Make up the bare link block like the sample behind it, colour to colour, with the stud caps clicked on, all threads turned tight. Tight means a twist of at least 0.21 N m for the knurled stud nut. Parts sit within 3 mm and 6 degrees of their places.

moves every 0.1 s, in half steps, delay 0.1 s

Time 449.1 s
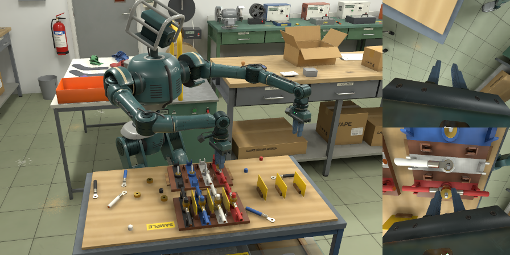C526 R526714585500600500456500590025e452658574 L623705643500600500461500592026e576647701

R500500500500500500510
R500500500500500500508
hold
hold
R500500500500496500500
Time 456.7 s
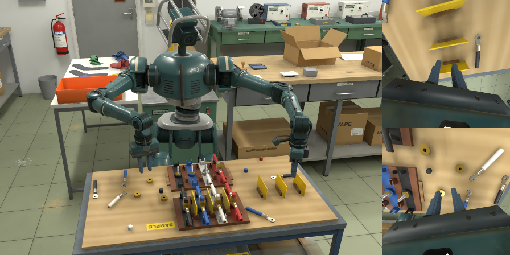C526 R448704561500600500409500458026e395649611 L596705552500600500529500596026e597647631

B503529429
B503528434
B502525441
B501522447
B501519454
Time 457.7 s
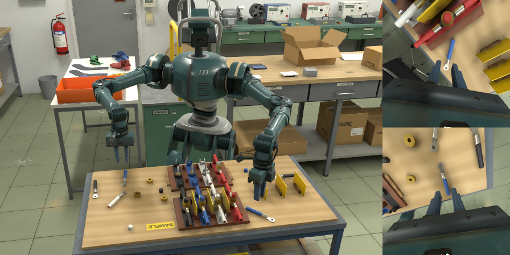C526 R423704579500600500400500493026e393649647 L558705517500600500561500579026e586647588

hold
hold
hold
L511532506500498500500
L521566510500496500500
L520582508
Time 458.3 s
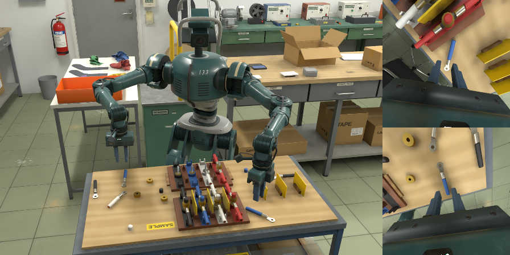C526 R423704579500600500400500493026e393649647 L560710518500600500560500580026e587650588

L511576503500498500500
L504558501
L500540500
L500522500
L500510500500500500481
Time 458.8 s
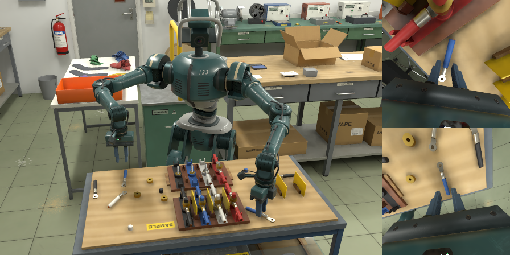C526 R423704579500600500400500493026e393649647 L562725519500600500559500580026e586656588

hold
hold
hold
L500496500
L500478500
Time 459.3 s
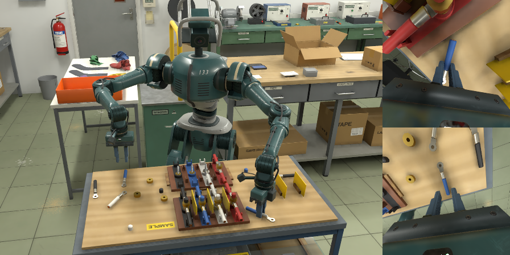C526 R423704579500600500400500493026e393649647 L562726519500600500560500580013e586657588

L499452501500498500500
L490420507500490500500e520460505
L479396516500478500500
L457404536501452501500
L433430555501426501500
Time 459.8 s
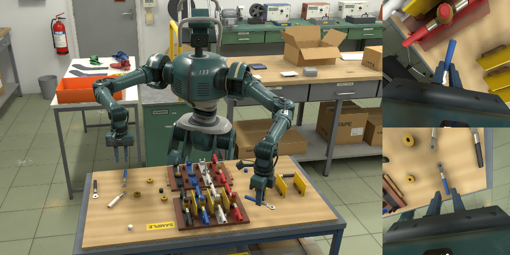C526 R423704579500600500400500493026e393650647 L560711520500600500552500585013e590649589

L422464563501412501500
L417488568501408501500e503492500
L413500569503406503500
L415502568503406503500
L413502569504404501500
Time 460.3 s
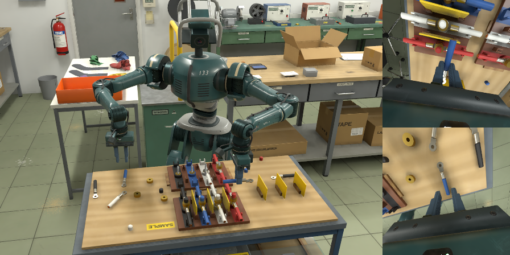C526 R423704579500600500400500493026e393650647 L539701537500600499477501597013e593646590

L413504572504402501500
L410506572501400501500
L412508570501400501500e460506484
L415512568503402503500e453504482
L420518565503408503500
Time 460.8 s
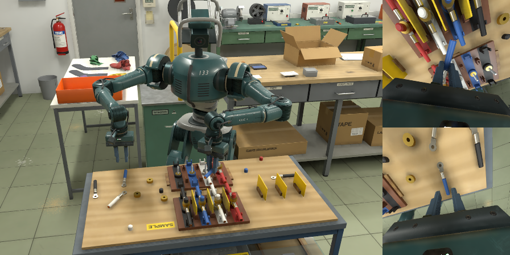C526 R423704579500600500400500493026e393650647 L515702556500600499409501541013e584648586

L434518556503424500500
L457514536503450500500
L476508519501472501500
L490504507499486501500
L499500501500496500500
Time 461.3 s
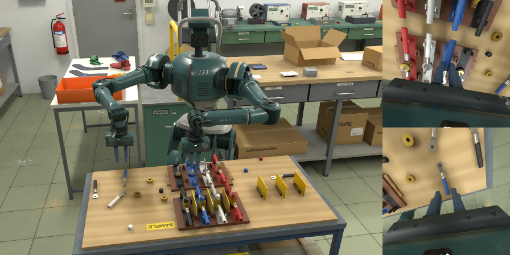C526 R423704579500600500400500493026e393649647 L500706568500600500401500484013e574651584

hold
L500500500
R501514499 L500506500
R507546493500496500500 L497516500500502500500
R508572491500494500500 L497528500500504500500
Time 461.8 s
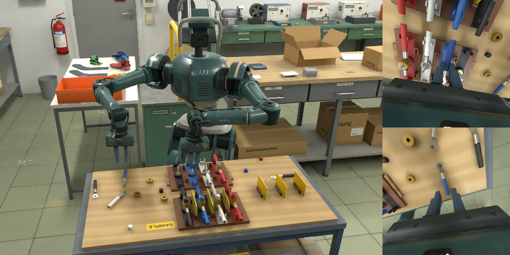C526 R423705579500600500400500493026e393650647 L500707568500600500402500482013e574651583

R506578491 L499538499
R503568497 L499542499
R501550501 L500544500
R500532500 L500534500
R499516499 L500518500
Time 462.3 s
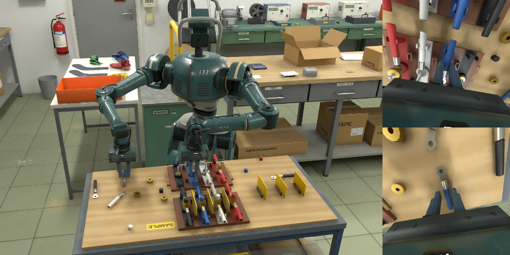C526 R425723577500600500400500491026e396658646 L500717568500600500401500484013e573656584

R500506500 L500504500
hold
R500500500500500500482
hold
hold
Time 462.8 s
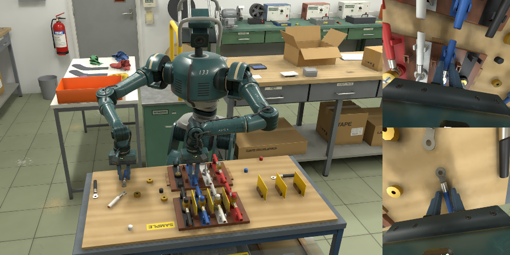C526 R424725577500600500400500491020e396659646 L500719568500600500401500484013e573657584

hold
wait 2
L500500500500500500510
L500500500500500500508
hold
hold
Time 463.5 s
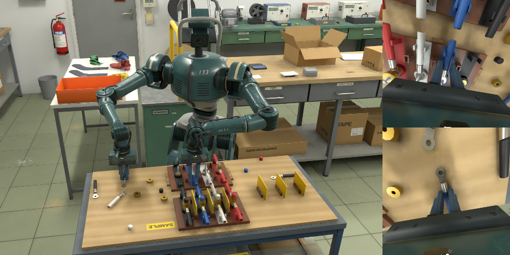C526 R424725577500600500400500491013e396659646 L500719568500600500401500484021e573657584

R507490501 L500490500
R518472504500498500500 L501472499500498500500e503478497
R544454509 L514462494500492500505e514476500
R581446517500498500500 L537468483500478500500e528484505
R609448523500496500500 L565478465500462500500e551488513
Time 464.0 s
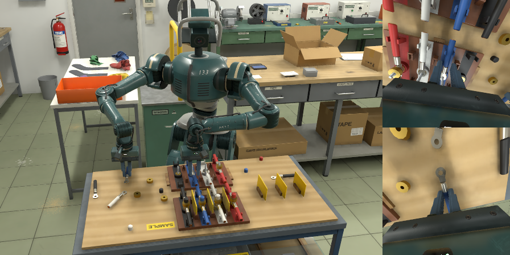C526 R429720578500600500400500490013e396657645 L501714568500600500402500481021e574654584

R621456525 L591482449500444500500e568486522
R623460525501496499500 L611480441500432500500
R622462527 L617480438500430500500
R622464527500496500500 L615482439500430500500
R623470525500496500500 L608484443500434500500
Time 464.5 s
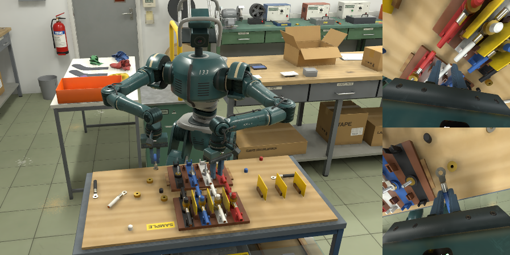C526 R461708585500600500401500487013e406653637 L526708554500600500425500434026e592650590

R623480525 L591488452501444499500
R616494524500496500500 L562490465501462499500
R595508520 L535494481500478500500
R557520513 L514498491
R527520507
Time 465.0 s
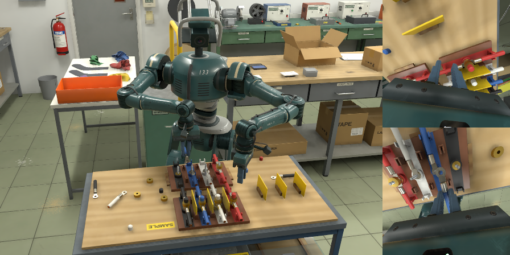C526 R492704591499600500401499484013e426652627 L546705544500600500460500408026e601649596

R509512503 L497500500
hold
hold
hold
R497502500
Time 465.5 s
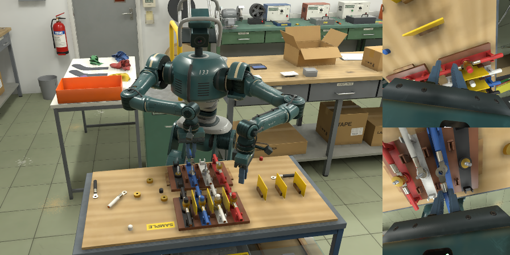C526 R496707592500600500401500484013e429653626 L547705543500600500461500408026e601649596

R494504500
R494506500
R497508500
R500518500
R500532500
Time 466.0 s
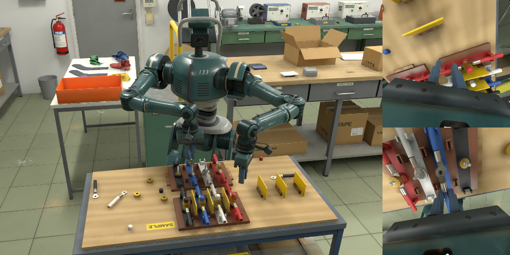C526 R495709592500600500401500484013e428654627 L547705543500600500461500408026e601649596

R500538500
R501536501
R500522500
R500508500
hold
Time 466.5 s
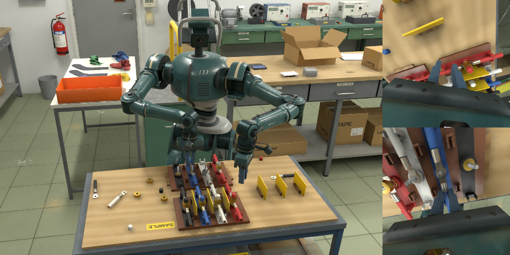C526 R495717592500600500401500484013e428658627 L547705543500600500461500408026e601649596

hold
R500500500500500500510
R500500500500500500508
hold
hold
R499490501
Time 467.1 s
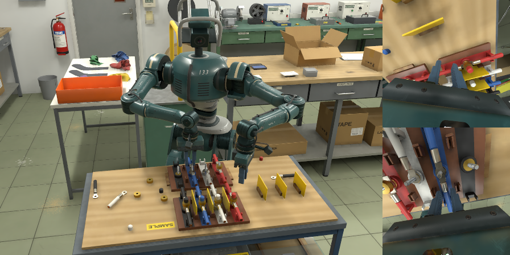C526 R495717592500600500401500484021e428658627 L547705543500600500461500408026e601649596

R499474501
R487468502500502500505
R469476506500504500500
R439486516500508500500
R407492527500512500500
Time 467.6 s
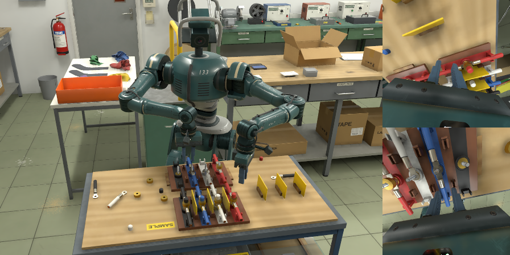C526 R491711593500600500401500485026e425656628 L547705543500600500461500408026e601649596

R386492531500514500500
R380492531501514499500
R380492531503514500500
R380494531501514501500
R380494531501514501500
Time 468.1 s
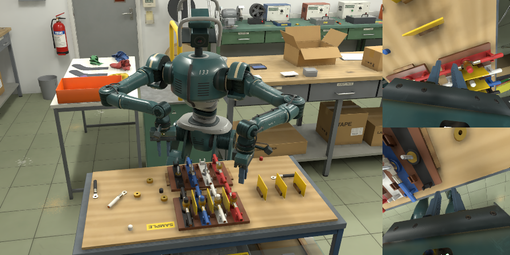C526 R459709602500600500400500499026e394654647 L547705543500600500461500408026e601649596

R380492531501514501500
R380492531500514500500
R380492531500514500500
R380492531501514501500
R380492531501514501500
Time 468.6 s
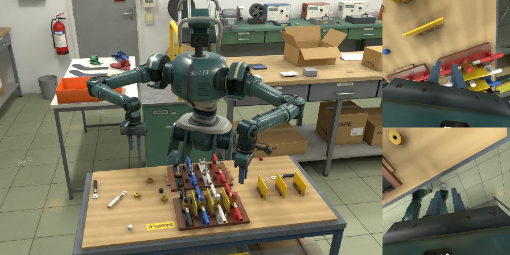C526 R426707611500600500401500512026e378651672 L547705543500600500461500408026e601649596

R380494531500514500500e470484588
R382494533500514500500e478482579
R383492531501514501500
R391492528501512501500
R414494522500510500500
